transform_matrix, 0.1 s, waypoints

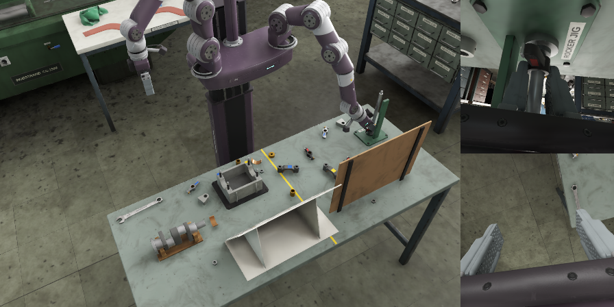R 113 -454 503, 0 0 -100, 99 -14 0, 94. L 413 486 56, 14 65 -75, -98 22 1, 25. Base. Camera 1337 -657 1364, -63 26 -73, 46 89 -7
right matrix: 0.137 0.991 -0.004 0.113 0.991 -0.137 0.002 -0.454 0.002 -0.004 -1.000 0.503; gripper: 0.094
left matrix: -0.168 -0.976 0.140 0.413 -0.727 0.219 0.650 0.486 -0.665 0.008 -0.747 0.056; gripper: 0.025
base: 0.000 0.000 0.000

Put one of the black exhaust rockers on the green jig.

right matrix: 0.134 0.991 -0.003 0.113 0.991 -0.134 -0.003 -0.454 -0.003 -0.002 -1.000 0.502
left matrix: -0.170 -0.976 0.136 0.413 -0.734 0.218 0.644 0.486 -0.658 0.010 -0.753 0.049; gripper: 0.019
base: 0.000 -0.001 0.000
